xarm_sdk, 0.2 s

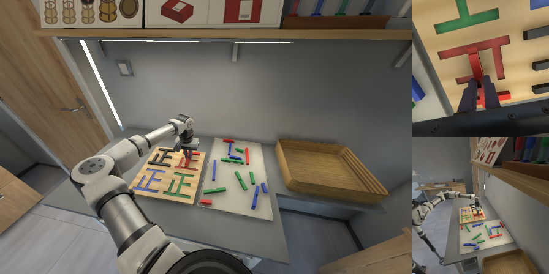R 780 127 49, 1 0 -100, 12 99 0, 13. Base. Head 3 38. Camera 256 5 600, 79 4 -62, 5 -100 0
arm.set_servo_cartesian([779.9, 127.1, 49.2, -180.0, 0.5, 173.2])
arm.set_gripper_position(103)
base.move(0.0, 0.0, 0.0)
head.move(3.0, 38.0)

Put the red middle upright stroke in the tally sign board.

arm.set_servo_cartesian([780.8, 126.5, 44.2, -180.0, 0.5, 173.2])
arm.set_gripper_position(3)
base.move(-0.2, 0.2, 0.0)
